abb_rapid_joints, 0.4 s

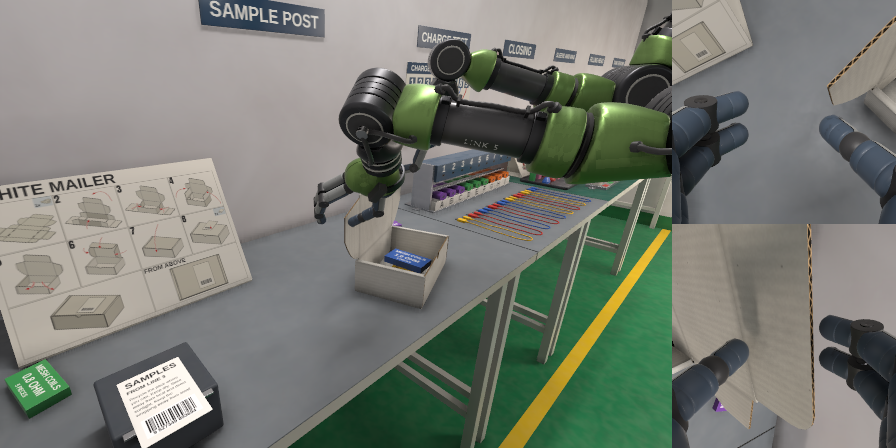R joints -26 20 86 -3 -99 19, 655 10 268, 73 7 -68, 67 8 74, 46, tips 0 -32 145, 12 31 147, -12 31 147. L joints 14 11 87 37 -97 25, 628 245 208, 65 -13 -75, -56 -75 -35, 46, tips 0 32 145, 12 -31 147, -12 -31 147. Torso joints 829. Base. Camera 297 755 432, 51 -78 -37, -83 -55 0
T_ROB_R: MoveAbsJ [-25.7,20.5,85.9,-3.0,-99.4,19.1], vmax, fine, tool0;
T_ROB_R: g_MoveTo 45.7;
T_ROB_R: Set_thumb [0.0,-32.0,145.4];
T_ROB_R: Set_index [11.5,31.0,146.6];
T_ROB_R: Set_middle [-11.5,30.7,146.7];
T_ROB_L: MoveAbsJ [13.5,10.9,87.5,37.0,-96.8,25.4], vmax, fine, tool0;
T_ROB_L: g_MoveTo 46.1;
T_ROB_L: Set_thumb [0.0,32.2,145.3];
T_ROB_L: Set_index [11.5,-31.1,146.7];
T_ROB_L: Set_middle [-11.5,-31.0,146.6];
Set_torso [828.9];
Set_base [0.0,0.0,0.0];

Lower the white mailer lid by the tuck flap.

T_ROB_R: MoveAbsJ [-25.5,20.5,85.2,-2.5,-98.9,19.1], vmax, fine, tool0;
T_ROB_R: g_MoveTo 46.2;
T_ROB_R: Set_thumb [0.0,-32.2,145.4];
T_ROB_R: Set_index [11.5,31.4,146.7];
T_ROB_R: Set_middle [-11.5,31.0,146.7];
T_ROB_L: Set_thumb [0.0,32.6,146.0];
T_ROB_L: Set_index [11.5,-30.9,147.2];
T_ROB_L: Set_middle [-11.5,-30.7,146.7];
Set_base [0.0,0.1,0.0];
